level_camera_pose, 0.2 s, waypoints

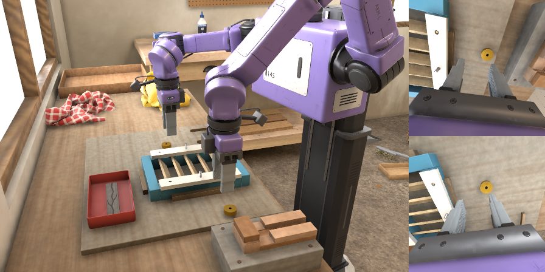R -106 417 954, 0 100 -1, -28 1 96, 46. L 37 418 666, 0 100 0, 27 0 -96, 46. Base. Camera 1309, 0 42 91, 100 1 0
R473604489500600499472501596046 L509605417500600500527500404046 B500500500

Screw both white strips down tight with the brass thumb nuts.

R469611494500600499473501596046 L513612412500600500527500404046
